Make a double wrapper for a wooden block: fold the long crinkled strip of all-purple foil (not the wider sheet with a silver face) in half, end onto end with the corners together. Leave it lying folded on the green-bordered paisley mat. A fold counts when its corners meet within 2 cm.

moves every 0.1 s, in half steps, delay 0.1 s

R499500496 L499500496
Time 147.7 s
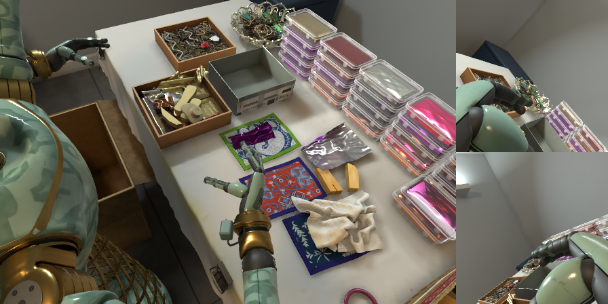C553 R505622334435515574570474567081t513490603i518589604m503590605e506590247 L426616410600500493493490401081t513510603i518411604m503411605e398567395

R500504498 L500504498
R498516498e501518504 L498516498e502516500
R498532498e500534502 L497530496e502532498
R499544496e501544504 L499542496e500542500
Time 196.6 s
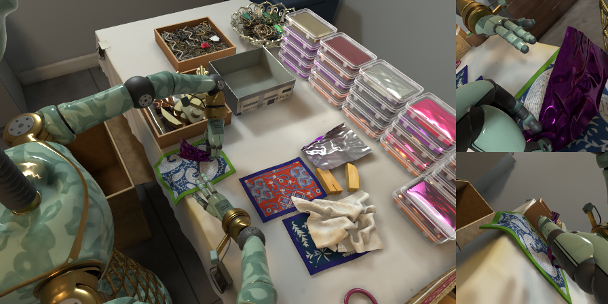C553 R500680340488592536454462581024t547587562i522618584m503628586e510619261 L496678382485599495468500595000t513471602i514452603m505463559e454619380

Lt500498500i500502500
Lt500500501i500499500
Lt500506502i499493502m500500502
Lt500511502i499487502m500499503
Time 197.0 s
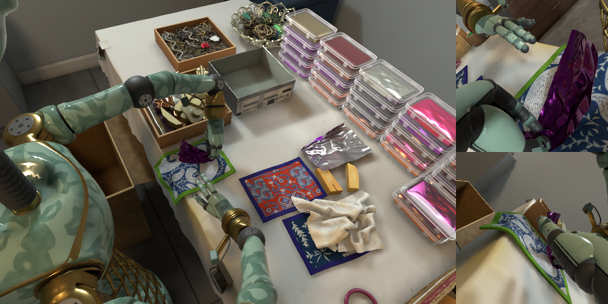C553 R500680340488592536454462581024t547587562i522618584m503628586e510619261 L496678382485599495468500595001t513471603i514451604m505463558e454619380

Lt500512502i499488502m500499503
Lt499511501i499490501m500500502
Lt499508501i499493501m500500502
Lt499506500
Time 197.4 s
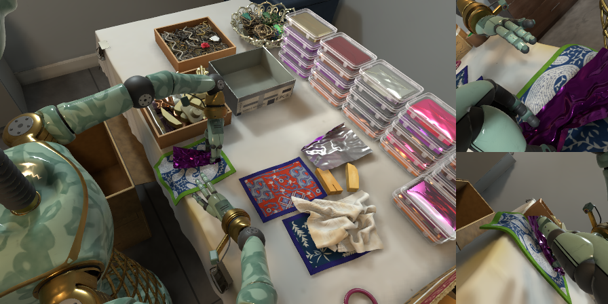C553 R500680339488592536454462581024t547587562i522618584m503628586e510619261 L496678382485599495468500595018t513482605i513439605m505463561e454619380

Lt500505500m500500501
Lt500507500i500494500
hold
Li500494499
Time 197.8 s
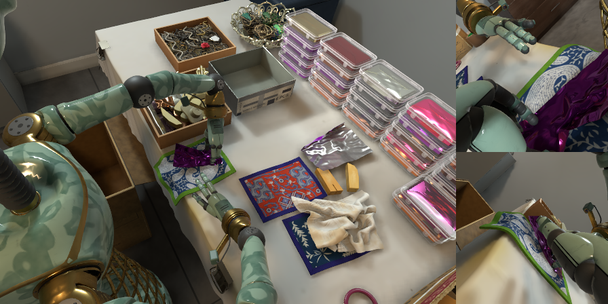C553 R500680340488592536454462581024t547587562i522619584m503628586e510619261 L496678382485599495468500595025t513487604i513436606m505463562e454619380

Lt500505500i500495499
Ri500500499 Li500495499
Lt500506499i500497500
Li500501501
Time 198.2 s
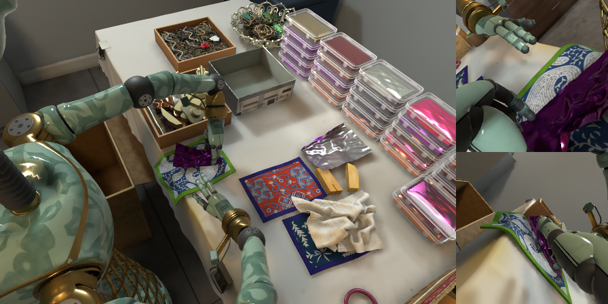C553 R500680339488592536454462581023t547587562i522617585m503628586e510619261 L496678381485599495468500595031t513490604i513430605m505463562e454619380

Ri500503496 Lt499503500i500501501
Lt500493500i501507500
Lt500484499i501514498m500500498
Lt502476496i502521496m500500497
